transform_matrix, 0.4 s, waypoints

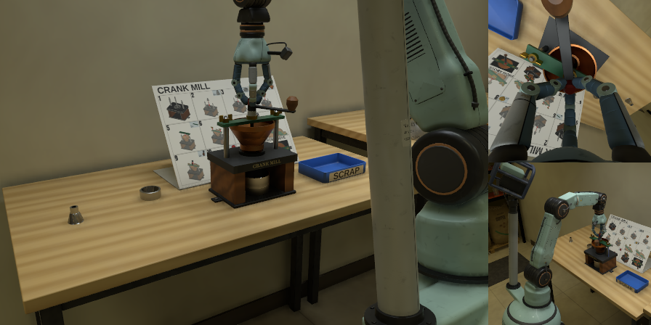R 482 68 249, 1 0 -100, -1 100 0, 12, tips 0 -14 146, 12 6 146, -12 8 146. Base. Camera -423 622 431, 82 -48 -31, -51 -86 -1
matrix: -1.000 -0.009 0.007 0.482 -0.009 1.000 0.000 0.068 -0.007 -0.001 -1.000 0.249; gripper: 0.012; thumb: 0.000 -0.014 0.146; index: 0.012 0.006 0.146; middle: -0.012 0.008 0.146
base: 0.000 0.000 0.000

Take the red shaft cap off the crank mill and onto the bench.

matrix: -1.000 -0.008 0.009 0.482 -0.008 1.000 0.000 0.068 -0.009 0.000 -1.000 0.265; gripper: 0.018; thumb: 0.000 0.010 0.132; index: -0.018 -0.008 0.122; middle: 0.018 -0.012 0.121
